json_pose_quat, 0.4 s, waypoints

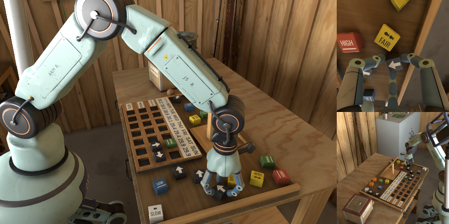R 445 -248 40, 0 0 -100, -38 -93 0, 40, tips 0 -28 146, 25 14 147, -24 14 147. Base. Camera 200 -645 586, 21 82 -53, 96 -27 -4
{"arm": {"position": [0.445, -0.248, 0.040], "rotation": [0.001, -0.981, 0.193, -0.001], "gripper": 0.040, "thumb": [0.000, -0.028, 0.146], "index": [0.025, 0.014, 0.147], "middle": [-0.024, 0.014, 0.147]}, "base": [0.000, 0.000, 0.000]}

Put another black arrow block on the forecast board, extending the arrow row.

{"arm": {"position": [0.430, -0.236, 0.092], "rotation": [0.001, -0.989, 0.150, -0.001], "gripper": 0.025, "thumb": [0.000, -0.025, 0.145], "index": [0.020, 0.011, 0.145], "middle": [-0.018, 0.011, 0.145]}}
